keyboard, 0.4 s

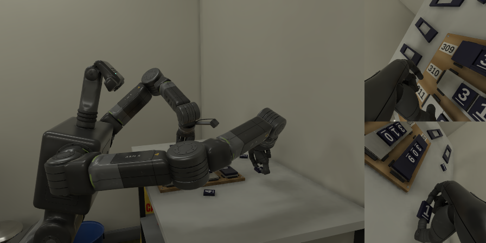R 262 360 923, 21 98 4, -19 0 98, 19, tips 17 23 107, 17 69 107, 7 44 69, -10 40 61, -21 40 55. L 8 354 1106, -17 99 1, -10 0 -100, 38, tips 15 -10 113, 15 -83 114, 6 -44 72, -10 -41 63, -22 -40 57. Base. Camera 404, -1 19 98, 100 3 0

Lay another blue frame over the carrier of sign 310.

R> a63 r5 w20 e20 x15 middle 0 0 -5 ring 0 0 -3 little -1 1 -3 L> d24 f1 w67 k1 e22 l2 middle 0 1 1 ring 0 2 1 little 1 1 1
